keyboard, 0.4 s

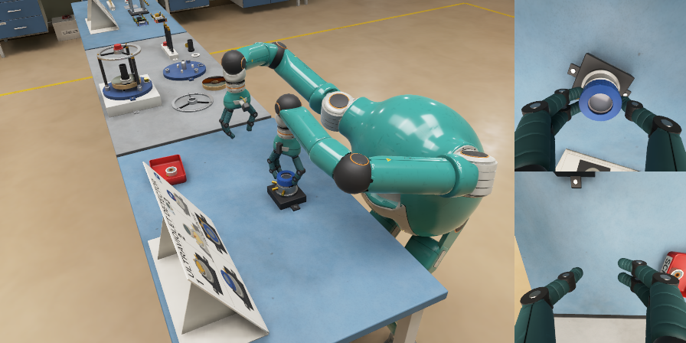R -94 709 1232, 1 100 1, -89 1 -46, 50, tips 0 -34 146, 12 33 147, -12 33 147. L 48 780 1056, -4 100 -3, 73 1 -69, 47, tips 0 34 145, 12 -31 146, -12 -31 146. Base. Camera 861, -3 58 81, 100 5 0

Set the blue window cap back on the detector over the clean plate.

R> x1 L> q1 x13 thumb 0 32 10 index 0 -26 7 middle 0 -27 8
